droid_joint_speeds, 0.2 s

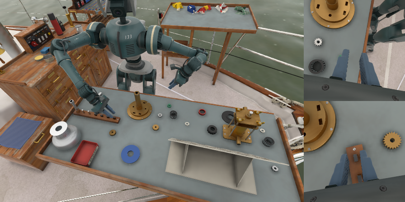R joints 105 11 -130 80 -33 34 -58, 510 44 958, 1 55 -83, 100 0 1, 22. L joints -26 67 45 117 -67 104 -67, 288 370 1062, 0 -56 -83, -100 0 0, 22. Torso joints 444. Base. Camera 998 475 1724, -63 -21 -75, -26 96 -5

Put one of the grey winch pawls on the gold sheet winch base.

[-0.10, -0.07, -0.01, -0.05, -0.03, -0.07, 0.00, 0.80, 0.00, 0.00, 0.00, 0.00, 0.00, 0.00, 0.00, 0.80, 0.000, 0.000, 0.000, 0.00]
